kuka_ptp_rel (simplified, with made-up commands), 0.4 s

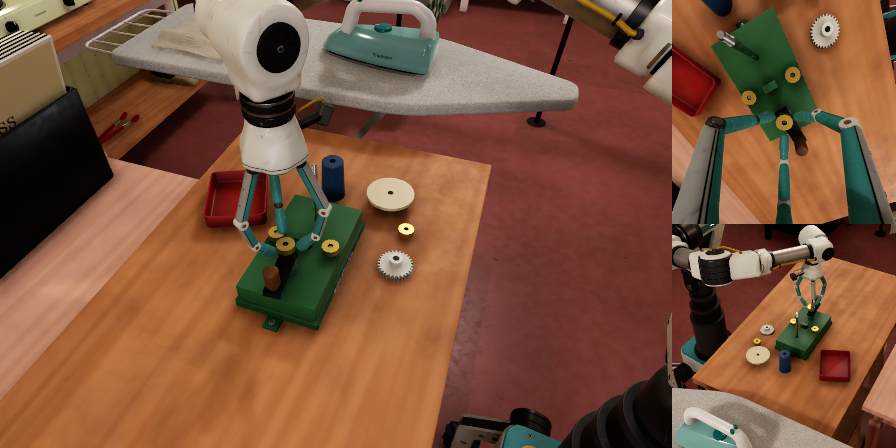R joints 116 17 -105 83 -72 83 114, 556 46 117, 0 0 -100, -63 77 0, 34, tips 0 -23 200, 20 12 199, -20 12 200. Torso joints 244. Camera 286 424 598, 32 -64 -70, -90 -44 -1

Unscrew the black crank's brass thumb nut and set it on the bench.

PTP_REL {A1 2.29, A2 -0.75, A3 -3.70, A4 0.08, A5 2.75, A6 -2.49, A7 38.49}
